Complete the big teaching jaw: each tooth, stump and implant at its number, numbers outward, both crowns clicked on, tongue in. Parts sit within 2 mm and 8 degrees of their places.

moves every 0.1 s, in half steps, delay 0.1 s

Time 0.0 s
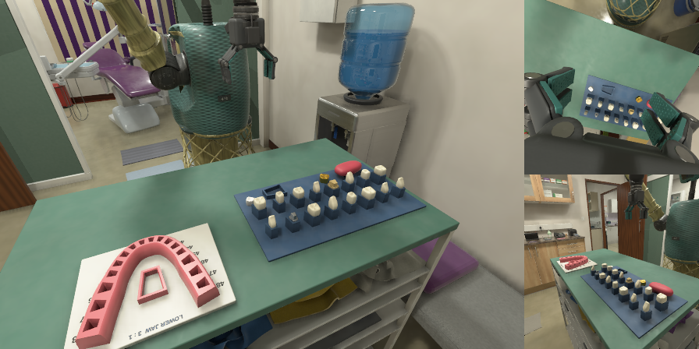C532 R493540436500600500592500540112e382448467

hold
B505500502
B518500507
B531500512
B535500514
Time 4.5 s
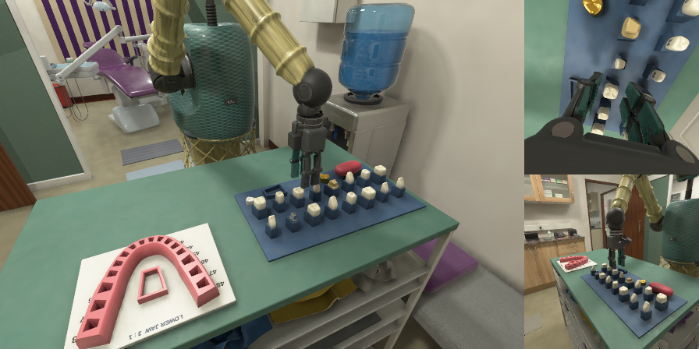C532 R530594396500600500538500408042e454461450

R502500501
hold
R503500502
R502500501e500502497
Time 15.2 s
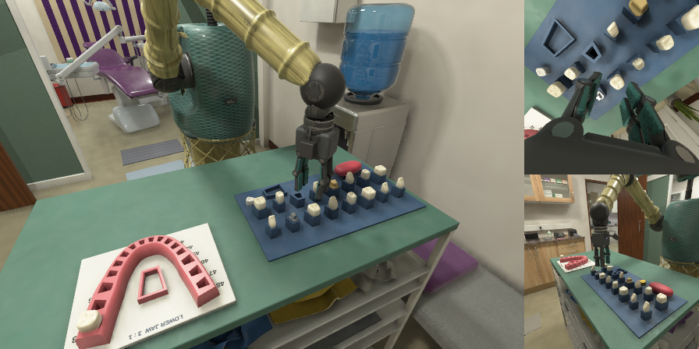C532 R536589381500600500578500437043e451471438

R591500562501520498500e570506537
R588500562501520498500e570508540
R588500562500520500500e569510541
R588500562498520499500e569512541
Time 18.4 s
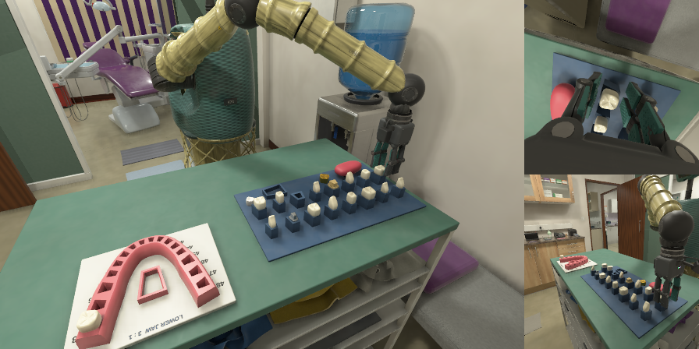C532 R597604423499600500538500408043e493496452

hold
hold
R500498500500500500478
hold
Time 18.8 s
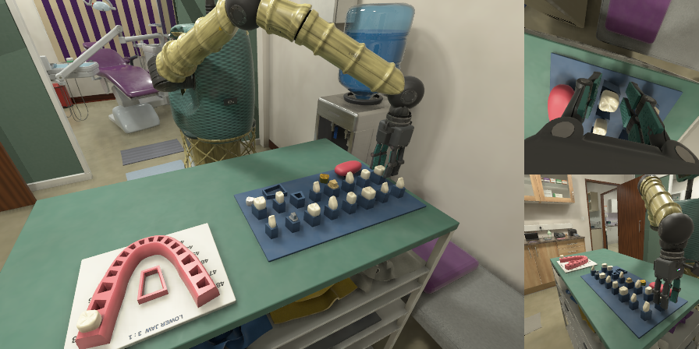C532 R597605423500600500538500408043e493496452

hold
hold
R500496500
R500484500
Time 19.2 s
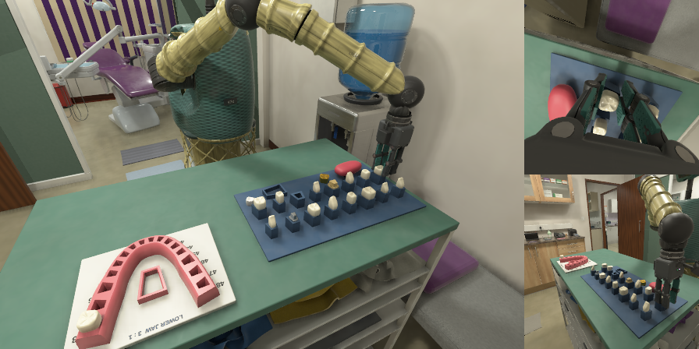C532 R597604423500600500538500408028e493496452

R500466500e490486498
R500450500
R497440498
R487436494500496500500
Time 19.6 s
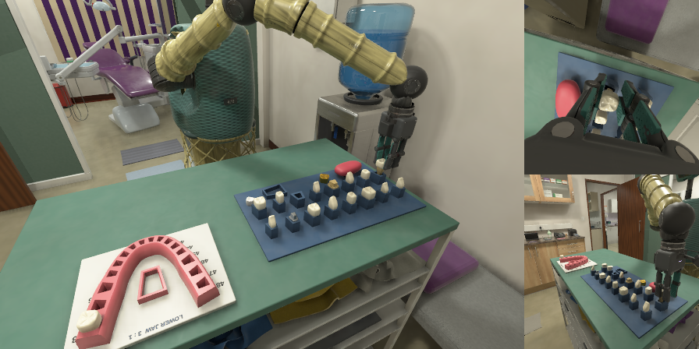C532 R597595422500600500538500407028e491491453

R473438486500490500500
R447446468500484500500e444460475
R424458451500482500500e428462459
R414472445502482501500e425466457
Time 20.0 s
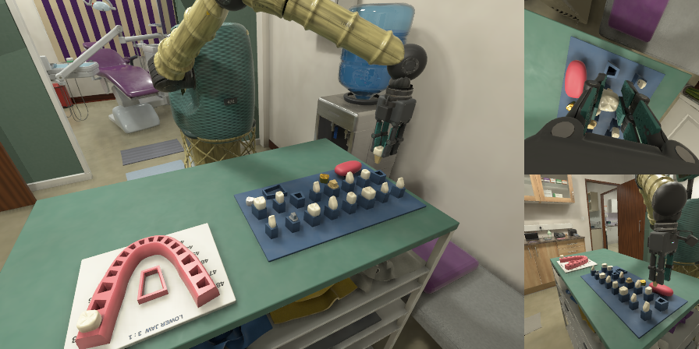C532 R587583416500600499547499412028e480482449

R412484445502480501500e424470459
R412492445502480501500e424476459
R410496444500480500500e424482459
R408500443499480502500e426488460
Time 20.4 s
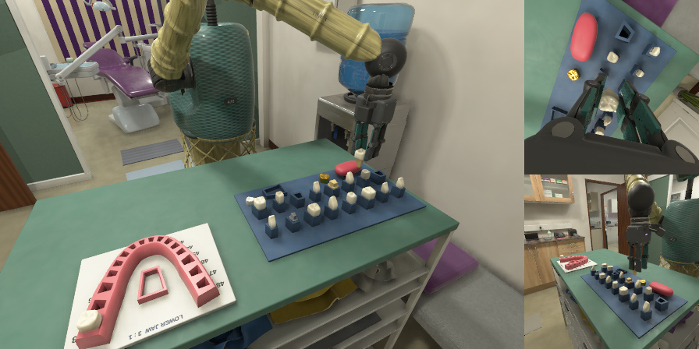C532 R570581406501600500558500419028e467478442

R410500444500480503500
R410498444502480501500
R411498442500480500500e424494466
R410498444499480502500e421498466
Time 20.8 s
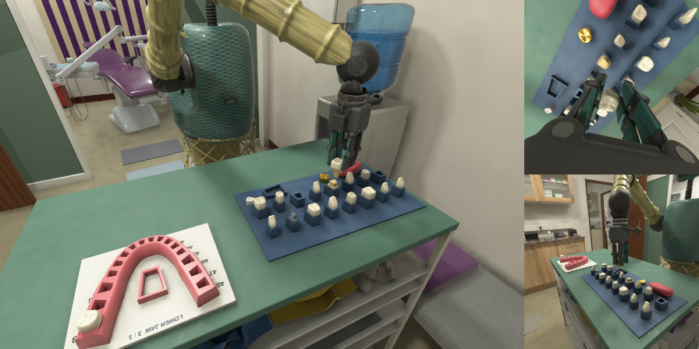C532 R548581392501600500571500430028e446475432

R410500444499480502500e424502469
R410500444499480502500e424502473
R412500445502480501500e424506473
R410500444502480501500e424508476
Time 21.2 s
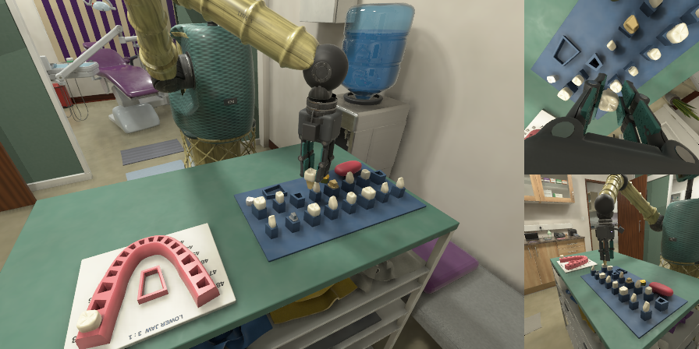C532 R529581380501600500581500442028e429475426

R410500444499480502500e425508479
R410498444499480502500e423510480
R410498444500480500500e425512481
R410500444500480500500e429516482
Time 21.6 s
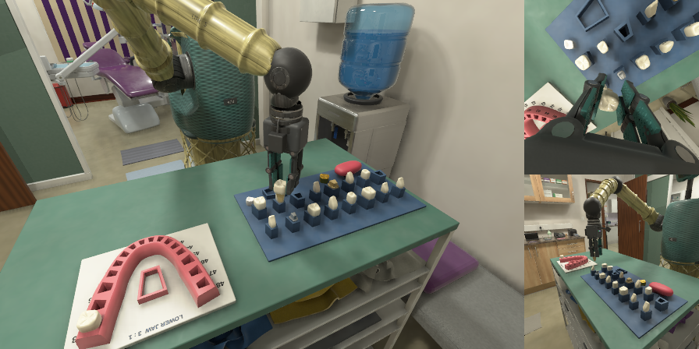C532 R511581370500600500588500453028e416477423

R410500444499480502500e430518485
R412500445499482502500e433518487
R412500445499482502500e434518490
R410500444502480501500e435520491
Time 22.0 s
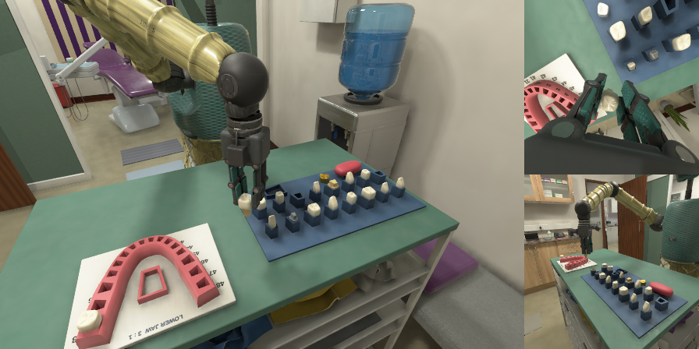C532 R490581356501600500595499468028e396482419

R410500444502480501500e437522492
R410498444499480502500e439524493
R412498445499480502500e440524495
R412498445499480502500e445524495
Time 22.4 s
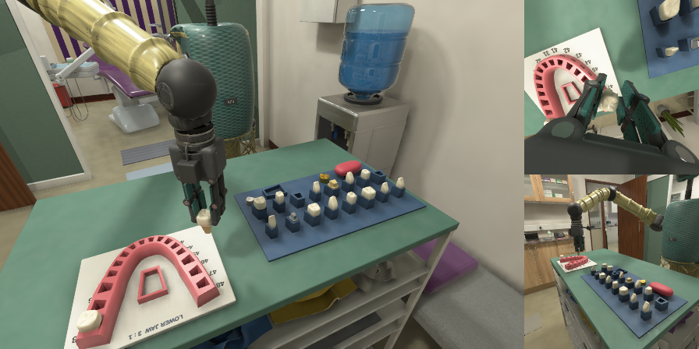C532 R470581344500600500599500483028e383487418

R412498445499480502500e448524498
R412500445500480500500e452526498
R412498445500480500500e455526498
R412498445499480502500e458526497
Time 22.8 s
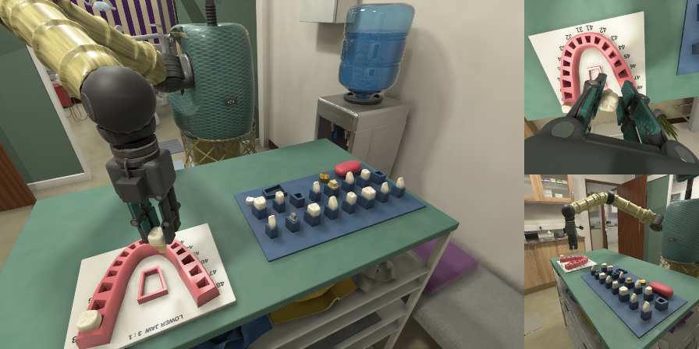C532 R453581333501600501600499497028e374491417

R412500445499480502500e462526498
R415506447499482502500e468528497
R423514453499484502500e472530495
R447522468499486502500e482524495
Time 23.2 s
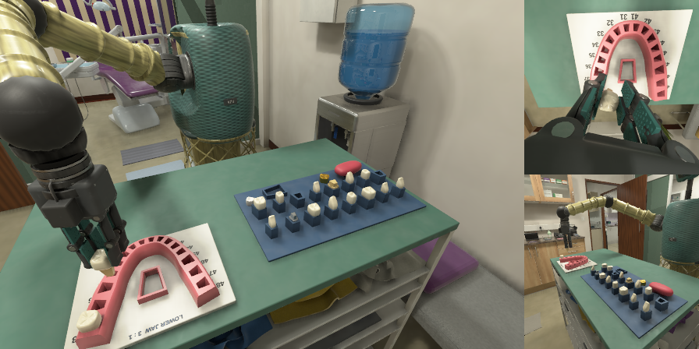C532 R434582322500600500599500511028e366497416

R471526482499490502500
R492518494
R500504500
hold
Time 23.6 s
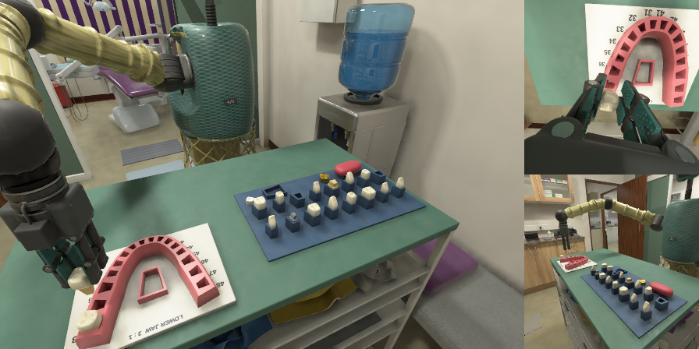C532 R428587318500600500599500517028e363502415

hold
hold
R502498501
R503496502
hold
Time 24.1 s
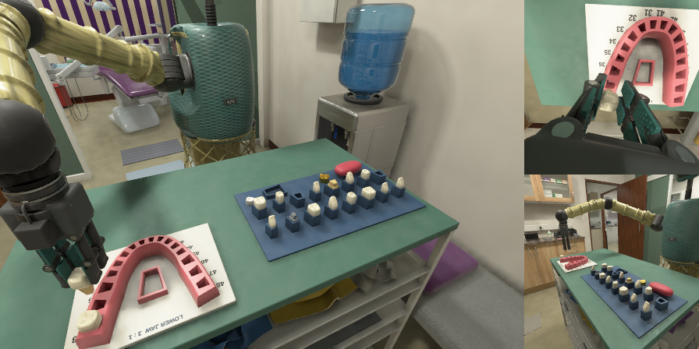C532 R428587318500600500599500517028e363502415

R503496502
hold
hold
hold
R502508501
